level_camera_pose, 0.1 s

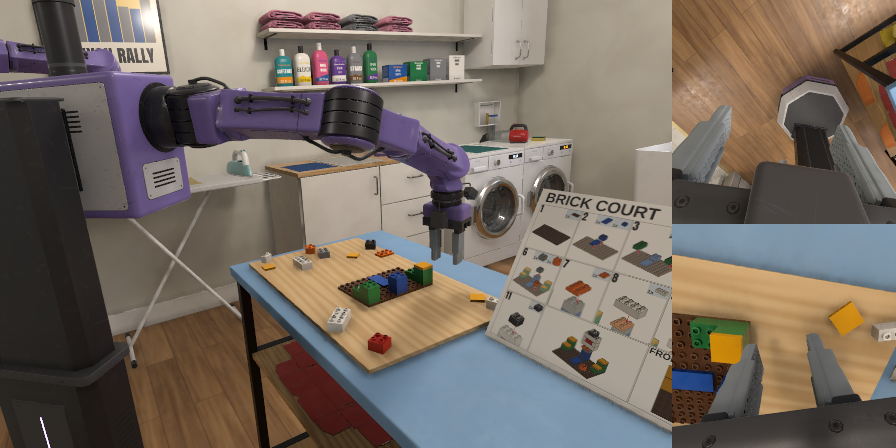R 231 347 920, 0 100 0, 76 0 -65, 42. L -668 56 1323, 0 100 0, 97 0 -24, 94. Camera 444, -2 27 96, 100 6 0
R558587480500600500576500435042 L333514581500600500597500476094

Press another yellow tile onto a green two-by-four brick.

R568591470500600500595500469046
